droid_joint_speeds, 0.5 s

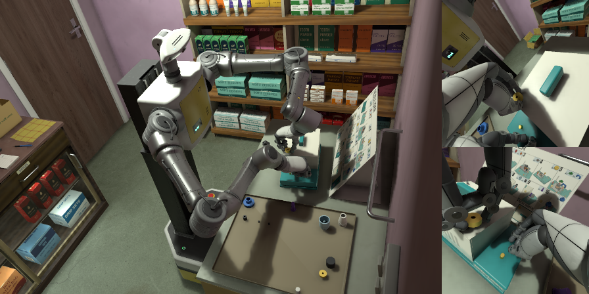R joints 56 52 -80 127 23 -55 88, 549 -34 62, -3 30 -95, 93 36 9, 4, tips 17 39 134, 25 61 135, 7 59 134, -11 44 72. L joints 85 31 -75 99 123 -102 -113, 492 32 129, -1 -1 -100, 94 -33 -1, 19, tips 16 -33 134, 26 -68 135, 7 -68 135, -11 -44 63. Torso joints 665. Base. Camera 831 -1061 1168, -39 65 -65, 91 37 -18

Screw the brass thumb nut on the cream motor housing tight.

[0.00, 0.00, 0.00, 0.00, 0.00, 0.00, 0.00, 0.73, 0.000, 0.000, 0.000, 0.000, 0.000, 0.000, 0.000, 0.006, 0.001, 0.000, 0.000, 0.000, 0.00, 0.00, 0.00, -0.01, 0.00, 0.00, 0.00, 0.78, -0.001, 0.007, 0.001, 0.000, -0.002, 0.000, 0.000, -0.006, 0.000, 0.000, 0.000, 0.000, 0.000, 0.000, 0.000, 0.000]
